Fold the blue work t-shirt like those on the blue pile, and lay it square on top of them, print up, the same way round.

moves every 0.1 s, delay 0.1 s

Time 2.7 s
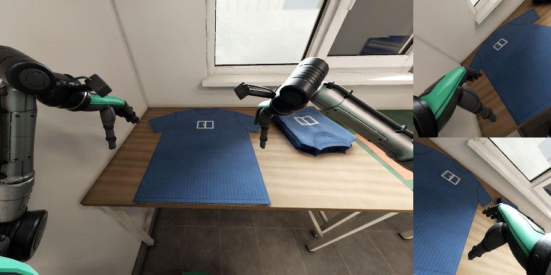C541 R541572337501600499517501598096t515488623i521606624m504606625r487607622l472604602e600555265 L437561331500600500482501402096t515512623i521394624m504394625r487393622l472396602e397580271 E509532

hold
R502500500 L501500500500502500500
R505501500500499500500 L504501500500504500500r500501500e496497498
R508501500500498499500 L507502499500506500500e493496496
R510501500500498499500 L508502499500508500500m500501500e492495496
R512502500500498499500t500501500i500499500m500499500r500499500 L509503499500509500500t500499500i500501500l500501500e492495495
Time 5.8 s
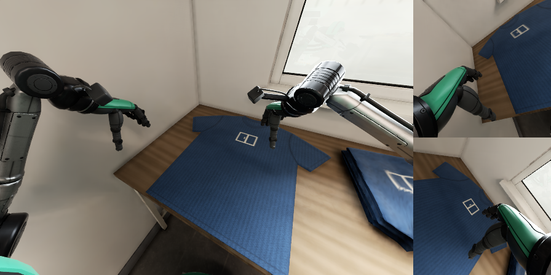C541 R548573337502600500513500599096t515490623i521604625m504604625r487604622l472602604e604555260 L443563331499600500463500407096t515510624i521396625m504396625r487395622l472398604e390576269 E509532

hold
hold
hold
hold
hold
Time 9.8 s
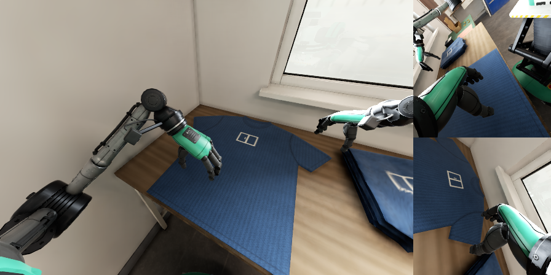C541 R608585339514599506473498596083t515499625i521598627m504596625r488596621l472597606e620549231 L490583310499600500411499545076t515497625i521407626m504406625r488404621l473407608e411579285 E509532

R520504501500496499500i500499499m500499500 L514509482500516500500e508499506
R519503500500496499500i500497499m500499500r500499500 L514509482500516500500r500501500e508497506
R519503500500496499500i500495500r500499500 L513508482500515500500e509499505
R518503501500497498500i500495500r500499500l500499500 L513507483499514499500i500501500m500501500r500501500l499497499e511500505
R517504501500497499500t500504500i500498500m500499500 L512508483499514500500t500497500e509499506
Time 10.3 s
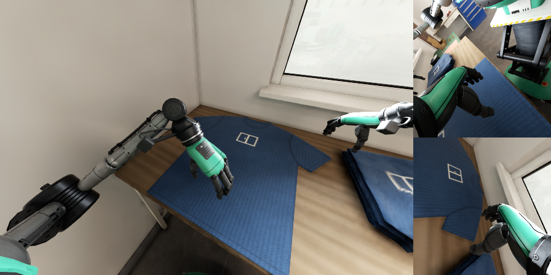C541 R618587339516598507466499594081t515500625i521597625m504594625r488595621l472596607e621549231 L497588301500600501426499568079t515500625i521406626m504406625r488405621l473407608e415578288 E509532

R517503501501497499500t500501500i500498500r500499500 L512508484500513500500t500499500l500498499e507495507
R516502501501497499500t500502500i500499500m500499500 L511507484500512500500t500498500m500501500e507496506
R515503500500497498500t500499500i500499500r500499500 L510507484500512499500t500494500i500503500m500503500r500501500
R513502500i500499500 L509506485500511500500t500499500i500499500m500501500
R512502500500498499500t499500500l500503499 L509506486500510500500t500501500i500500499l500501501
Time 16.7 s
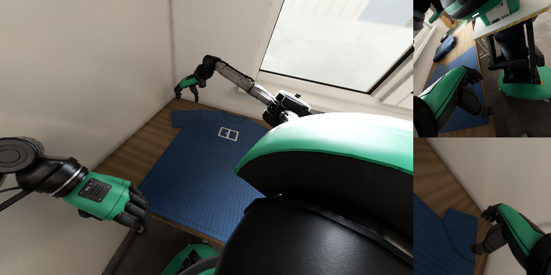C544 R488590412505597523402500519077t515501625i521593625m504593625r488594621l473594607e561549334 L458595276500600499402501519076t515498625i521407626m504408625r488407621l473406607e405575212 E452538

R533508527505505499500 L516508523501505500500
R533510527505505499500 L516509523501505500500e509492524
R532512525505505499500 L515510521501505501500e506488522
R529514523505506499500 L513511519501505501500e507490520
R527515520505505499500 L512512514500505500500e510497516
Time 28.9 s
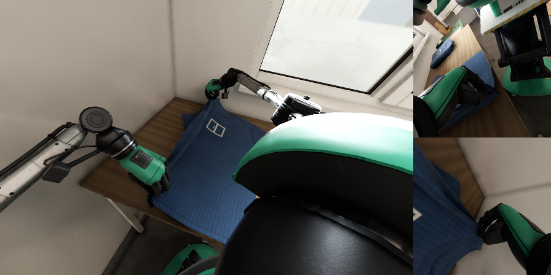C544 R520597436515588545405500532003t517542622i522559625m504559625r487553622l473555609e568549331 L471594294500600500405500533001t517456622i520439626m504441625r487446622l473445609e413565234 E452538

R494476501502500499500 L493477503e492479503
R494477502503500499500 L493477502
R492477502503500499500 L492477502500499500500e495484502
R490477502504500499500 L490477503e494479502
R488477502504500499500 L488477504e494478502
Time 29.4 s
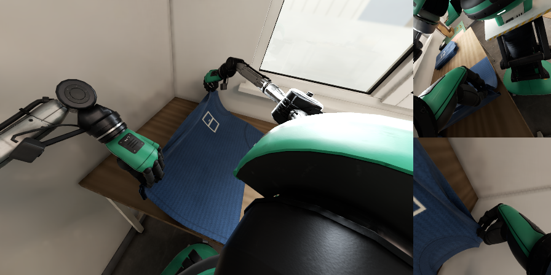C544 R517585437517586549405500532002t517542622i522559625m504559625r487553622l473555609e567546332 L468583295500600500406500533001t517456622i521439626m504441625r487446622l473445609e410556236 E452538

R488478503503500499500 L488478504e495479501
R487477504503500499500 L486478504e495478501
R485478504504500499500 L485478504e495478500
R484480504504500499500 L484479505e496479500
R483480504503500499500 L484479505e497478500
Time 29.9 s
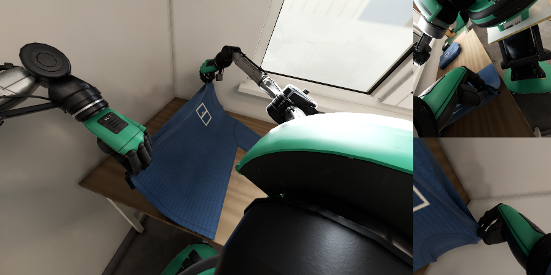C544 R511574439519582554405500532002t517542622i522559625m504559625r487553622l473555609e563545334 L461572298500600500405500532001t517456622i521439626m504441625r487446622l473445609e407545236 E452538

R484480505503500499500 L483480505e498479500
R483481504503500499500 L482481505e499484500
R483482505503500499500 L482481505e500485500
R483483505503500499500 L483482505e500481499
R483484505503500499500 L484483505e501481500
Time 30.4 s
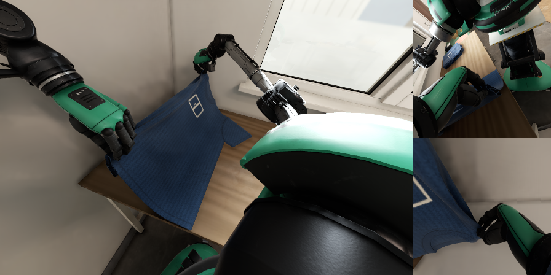C544 R502564442520579558405500532002t517542622i522559625m504559625r487553622l473555609e553543337 L452561301500600500405500533001t517456622i521439626m504441625r487446622l473445609e407533237 E452538

R484485504503500499500 L484485505e502486501
R485486504503500499500 L485486504
R486487504503500499500 L485486504
R486489503 L486488503e503487501
R488490503502500499500 L488489503e503485500
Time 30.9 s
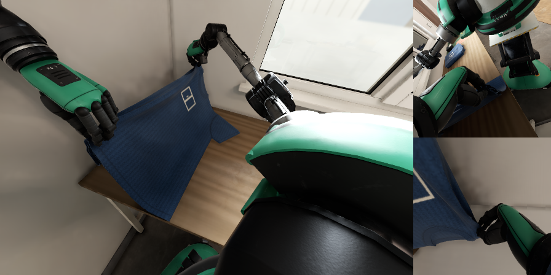C544 R495557445521576561405500532002t517542622i522559625m504558625r487553622l473555609e546541339 L445554303500600499405501533001t517456622i521439626m504441625r487446622l473445609e408529237 E452538

R489490503 L489490503e503487499
R491492502502500500500 L491492502
R494494502 L493494502
hold
hold
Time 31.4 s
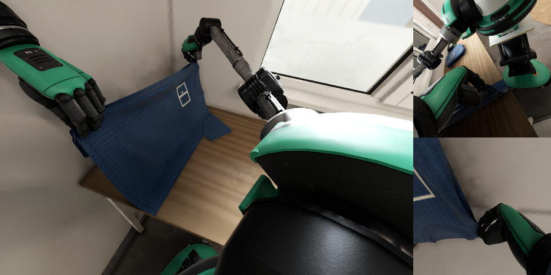C544 R490553446522574563405500532002t517542622i522559625m504558625r487553622l473555609e540539339 L440550305500600499406501533001t517456622i521439626m504441625r487446622l473445609e409524238 E452538

hold
hold
hold
hold
hold
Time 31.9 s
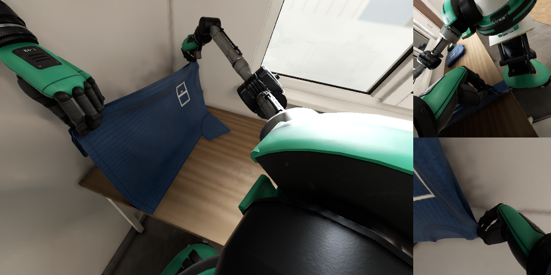C544 R490553447522574563405500532002t517542622i522559625m504558625r487553622l473555609e540538340 L440550305500600499406500533001t517456622i521439626m504441625r487446622l473445609e409524238 E452538

hold
hold
hold
hold
hold
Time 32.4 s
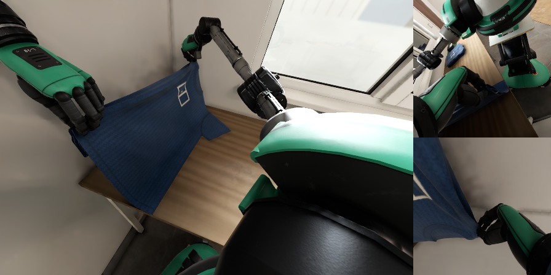C544 R490553447522574563405500532002t517542622i522559625m504558625r487553622l473555609e540538339 L440550305500600499406500533001t517456622i521439626m504441625r487446622l473445609e409524238 E452538

hold
hold
hold
hold
hold
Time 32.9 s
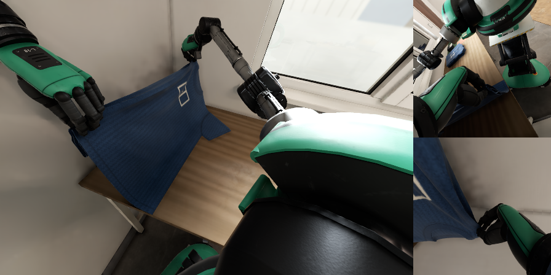C544 R490553447522574563405500532002t517542622i522559625m504558625r487553622l473555609e540538339 L440550305500600499406500533001t517456622i521439626m504441625r487446622l473445609e409524238 E452538

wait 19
R500498499 L500499499
R500492499e500492499 L501493499e501493498
R501484499e498483497 L501484499501500501500e504484498
R501477499e496475496 L501478499e507477497
R500480499e495475495 L500481498e508478498
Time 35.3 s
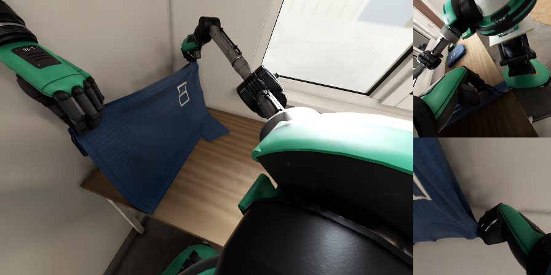C543 R489552447522574563405500532002t517542622i522559625m504558625r487553622l473555609e539539340 L439549306499600500405499533001t517456622i521439626m504441625r487446622l473445609e409524238 E452538

R499490499e495483497 L500489499e506487500
R499499501 L499496501500499499500e502495499
R499503501
R499500501 L498500501
R500495500 L500495499
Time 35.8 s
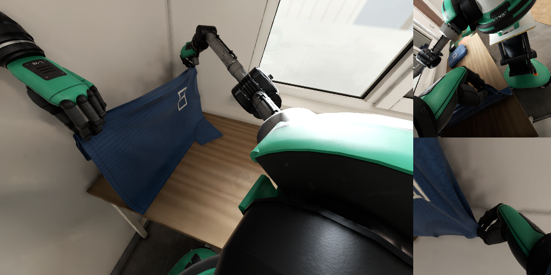C542 R486555449522574563405500532002t517542622i522559625m504558625r487553622l473555609e535538340 L437552308500600500405500532001t517456622i521439626m504441625r487446622l473445609e410524240 E452538

R501494499e499494499 L501494498e502495500
R501494499 L501494498e502494501
R500493499 L500494499e502493500
R501496499 L500497500e502495502
R500495500 L499495500e502494502
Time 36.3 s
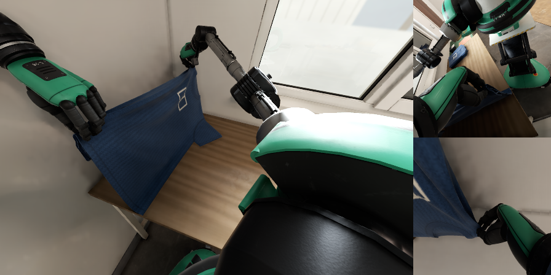C542 R486554450522574563405500532002t517542622i522559625m504558625r487553622l473555609e534538341 L437551308500600500405500532001t517456622i521439626m504441625r487446622l473445609e409524240 E452538

R500494500 L500494500e502494500
R500494500 L500494499e501494499
R501495499e498495500 L501495499e502494501
R500495500e499494499 L500495499
R499495500e499493499 L500495500
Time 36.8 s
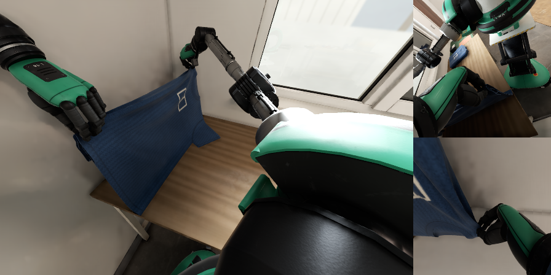C542 R485554450522574563405500532002t517542622i522559625m504558625r487553622l473555609e532538341 L436552309500600500405500532001t517456622i521439626m504441625r487446622l473445609e410524241 E452538

R500498500 L500498499
hold
hold
L500499500
hold
hold
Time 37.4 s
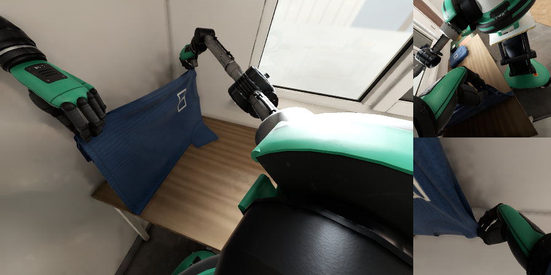C542 R485555451522574563405500532002t517542622i522559625m504558625r487553622l473555609e532537341 L436552309500600500405500532001t517456622i521439626m504441625r487446622l473445609e410524241 E452538

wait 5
R500496499 L500496499501500500500
R500492499501500499500 L500492499502501499500
R500488499503500499500 L500488499503500499500
R500486499503500499500 L500487499504500499500
R501485499503500499500 L500485498505500499500
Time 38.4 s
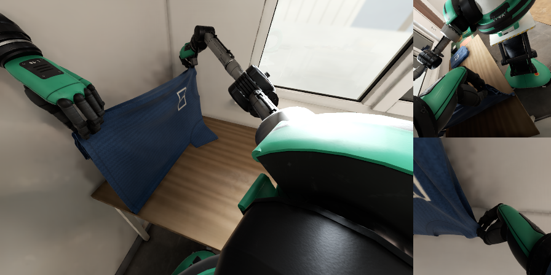C542 R484552451522573565405500532002t517542622i522559625m504558625r487553622l473555609e532536341 L436549309501600502405500532001t517456622i521439626m504441625r487446622l473445609e410523240 E452538

R500483499504500499500 L500483498506500498500
R500482499504500499500 L499481498506500498500
R500481499504500499500 L499480498507500498500
R500479499504500498500 L500479499507500498500
R500479500505500498500 L500479499507500497500e496492493
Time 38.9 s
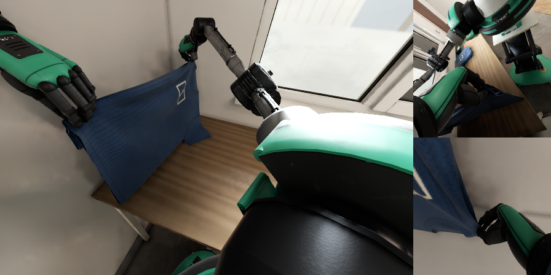C542 R484544451523569569405500532002t517541623i522559625m504558625r487553622l473555609e533534341 L435541309504599512405500532001t517456622i521439626m504441625r487446622l473445609e407521237 E452538

R500478499505500499500 L500478498507500497500e496491493
R500478499505500499500 L499478498508500498500e495492491
R501477499505500499500 L500479498508500498500
R500479499505500498500m500497499 L500479498507500498500
R500480500504500498500 L499479498507500498500
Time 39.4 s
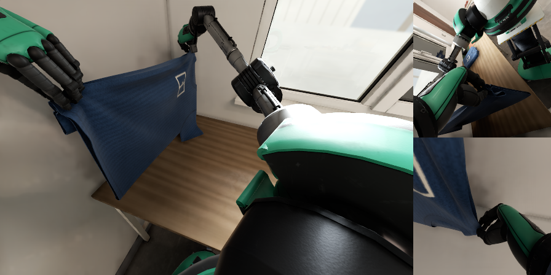C541 R484533451525562574405500532002t517541623i522559625m504558625r487553622l473555609e533532341 L435531309508597525405500532001t517456622i521439626m504440625r487446622l473445609e405518234 E452538

R500480500504500499500 L500479499507501498500
R500481499504500499500i499492498 L500481499507501498500
R500482499504500499500 L500483499506500498500
R500484499504500499500r500499500 L500485499505500498500
R500486499503501499500t500509497i499492497m500497499 L499486499505500498500
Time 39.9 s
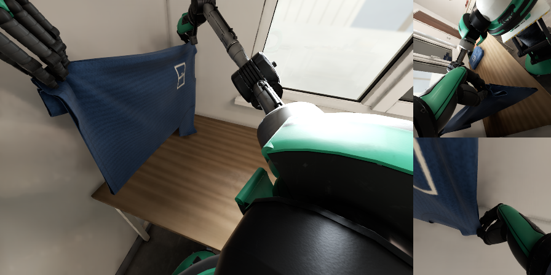C541 R484524451527556578405500532001t516541623i521558625m504557625r487553622l473555609e532529341 L435521309512593536405500533001t517456622i521439626m504440625r487446622l473445609e404516232 E452538

R500488500503501499500l500499500 L499488499504500499500
R500491500 L500490499503500499500
R501495500
L501497499501500500500
hold
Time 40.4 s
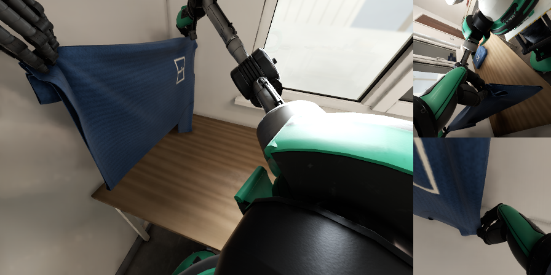C541 R484519451528553580406500533000t516541623i521558625m504556625r487552622l473554609e531527341 L435516309514590541405500533001t517456622i521439626m504440625r488446622l473445609e404515231 E452538

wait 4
R500499499 L500499499
hold
hold
R500499500i500492497
hold
hold
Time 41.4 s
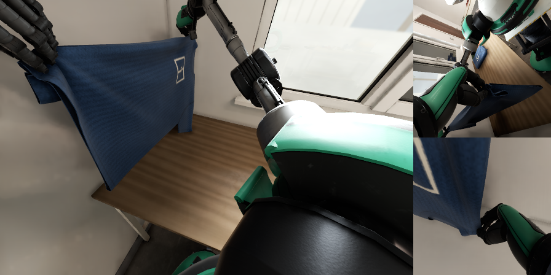C541 R484518451528553580406500533000t516541623i521558625m504556625r487552622l473554609e531527341 L435516308514590541405500533001t517456622i521439626m504440625r488446622l473445609e403514231 E452538

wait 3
R502502499 L502502498e498499498
R505505498500500501500 L505505498e497499497
R508508497 L507508497499500500500
R509509497500499502500 L509509497
R511509497 L510510497499500500500
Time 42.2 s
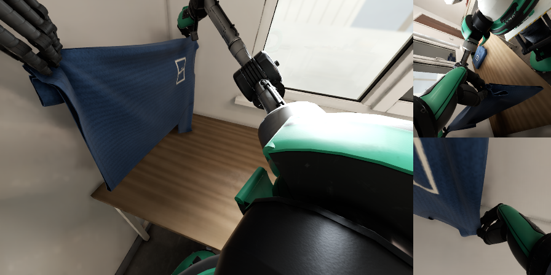C542 R486520450527553580406500533000t516542623i521558625m504556624r487552622l473554609e534529341 L437517308514590541405500533001t517456622i521440626m504440625r488446622l473445609e403514229 E452538

R512511497500500502500t501512495i499490497m500498499 L511512496499500500500
R512512496500500502500t501515494i499488496m500497499 L512513496498500500500
R513514496500500502500t502518492i499487495m500496498e524508498 L512514496
R514515495500500502500t501515494i499488496r500499500 L513515495498500501500
R515515495500500503500t502517493i499486495l500499500 L515515495
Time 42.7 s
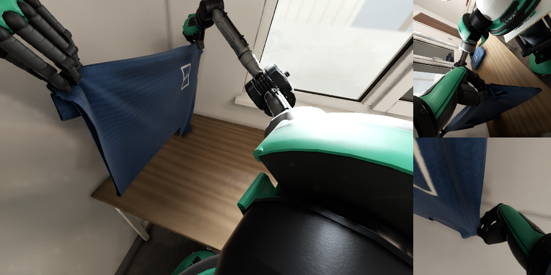C542 R491526448525554580405496532000t516543622i521558626m504554624r487552622l473554609e545534341 L442524306513591538405500532001t517456622i521440626m504440625r488446622l473445609e400518228 E452538

R516516494499500503500t503520491i499484494m501498499 L517517494498500500500
R517516495499500503500t503522489i498482493m501497499r500499500 L517516495498500500500
R518517495500500503500t504523488i498481492m500496499l500499500 L517517494
R519518495500500504500 L518517494498500501500
R520518494500500504500i499480492m500497499r500499500 L519518494498500500500
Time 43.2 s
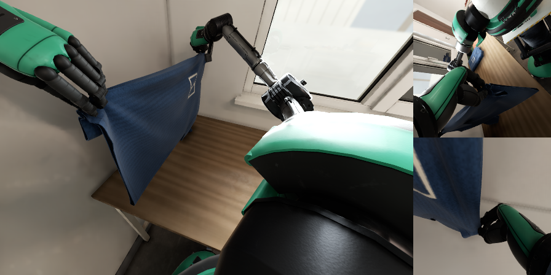C541 R499535446523555580406492532000t514545622i520559626m505551623r487551622l473553609e557539338 L450533303512593536405500532001t517456622i521440626m504440625r488446622l473445609e399522227 E452538

R520517493500500504500l500499500 L520518494498501500500
R520518493500499504500 L520519494498500500500e498505498
R520518494500499504500i500479492r500499500 L520518493498500501500
R520519494500500504500 L520518493498500501500
R521518494500500504500t505523489m500497499 L521518493
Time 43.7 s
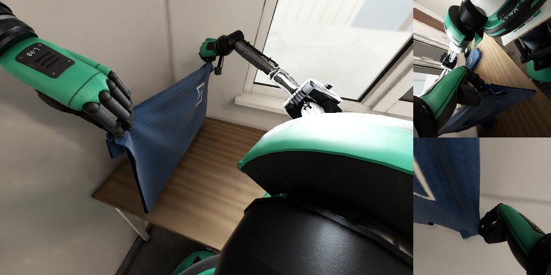C542 R509544442518556581406485532000t513546622i519559626m504551623r487550622l472552609e572539331 L460542300510594532405500532001t517456622i521440626m504440625r488446622l473445609e398525227 E452538

R521519493500500504500t504520490i500481492 L521518493498500500500
R521517493500499504500t504522489i499480492 L520518493498500500500
R520518493500499504500t504520490i499481492l500499500 L520517494498500500500
R520517494500500504500t503516493i498483494m500498499 L520517493498500500500
R520517494500500503500t504514494i499484494 L520516493e503503505
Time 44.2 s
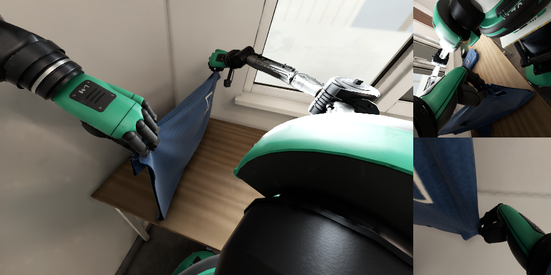C542 R519554439514557581408478531000t514546622i521558626m504551623r487549622l472552609e582533324 L470551297510595529405500532001t517456622i521440626m504440625r488446622l473445609e398529229 E452538

R520516494500500503500t502507497i498488496m500501500r500499500 L520516494499501500500e502501503
R519515494500500503500t502508497 L519515494498501501500
R518515494500500503500m501500500 L519514494
R517514494500499503500 L518513494499500500500
R517513495500499503500 L516513494499500500500
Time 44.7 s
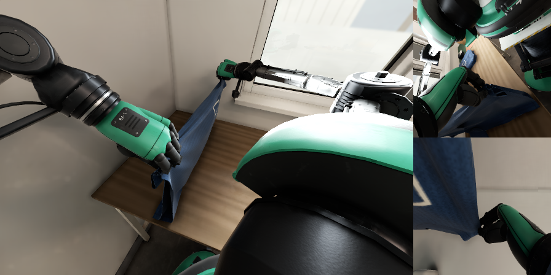C541 R528562436511557581409472531000t514545622i522558627m504552624r487549622l472551609e588528318 L479560294508596526406499533001t517456622i521440626m504440625r488446622l473445609e400530232 E452538

R516512495500500503500m500499500 L515512495499500500500
R514511495500500503500e502487495 L514511495499500500500
R513510496e498481497 L513509495499500500500
R511509496500500502500e495478499 L512508496499500500500
R508507496 L510507497499500500500
